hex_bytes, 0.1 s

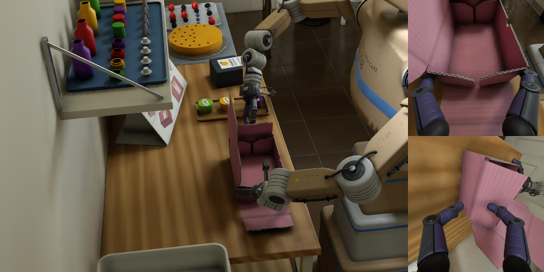R 87 1141 1613, -12 65 -75, 24 -72 -65, 45, tips 0 -32 146, 0 30 146. L 109 1197 1360, -6 59 81, 100 0 7, 126, tips 0 85 139, 0 -81 141. Base. Camera 1237, -3 59 81, 100 6 0

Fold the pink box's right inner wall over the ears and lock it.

80483986289A7B67BDA318008008008008008007FD8017FC800800800000800800800800800800800800800
